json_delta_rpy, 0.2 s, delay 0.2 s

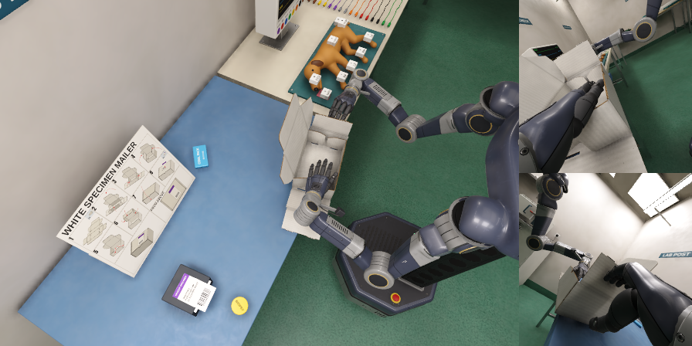R 503 -156 895, 1 80 -60, 1 60 80, 77, tips 15 2 125, 21 93 126, 4 96 125, -12 96 121, -28 94 107. L 450 96 810, -9 -38 -92, -22 91 -36, 29, tips 54 -105 74, 27 -143 97, 4 -154 102, -18 -145 97, -40 -123 85. Base. Camera 407 691 1923, 23 -42 -88, -88 -48 0

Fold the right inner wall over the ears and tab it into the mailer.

{"right": {"position": {"x": -0.2, "y": 6.7, "z": 1.9}, "rotation": {"roll": 0.9, "pitch": -0.4, "yaw": 1.0}, "grip": 0.48, "thumb": {"thumb_x": 0.0, "thumb_y": 1.5, "thumb_z": -0.2}, "index": {"index_x": 0.0, "index_y": -7.4, "index_z": -0.1}, "middle": {"middle_x": 0.0, "middle_y": -6.1, "middle_z": 0.0}, "ring": {"ring_x": 0.0, "ring_y": -6.7, "ring_z": 0.1}, "little": {"little_x": 0.3, "little_y": -1.8, "little_z": -0.2}}, "left": {"position": {"x": -0.6, "y": 0.0, "z": 0.3}, "grip": 0.31, "thumb": {"thumb_x": 1.5, "thumb_y": 0.6, "thumb_z": -0.3}, "little": {"little_x": 0.0, "little_y": 1.0, "little_z": 1.0}}}
